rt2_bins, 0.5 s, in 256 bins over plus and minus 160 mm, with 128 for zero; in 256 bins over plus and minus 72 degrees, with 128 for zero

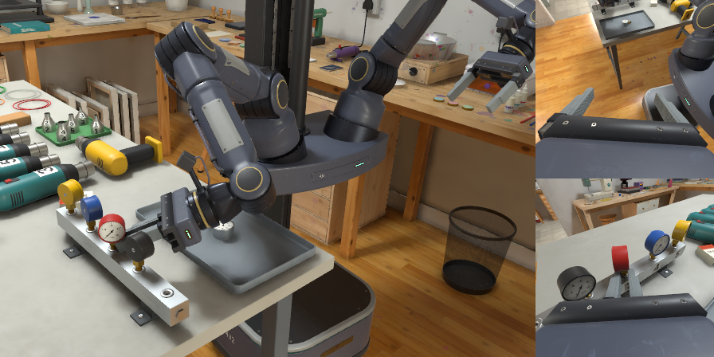R 359 -695 71, -41 -83 -37, -90 44 0, 12. L 463 64 215, -14 -74 -66, -96 27 -11, 110. Camera 1061 -972 545, -70 56 -44, 61 79 5

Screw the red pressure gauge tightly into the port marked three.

0 130 127 128 128 128 109 217 128 128 128 128 128 128 0
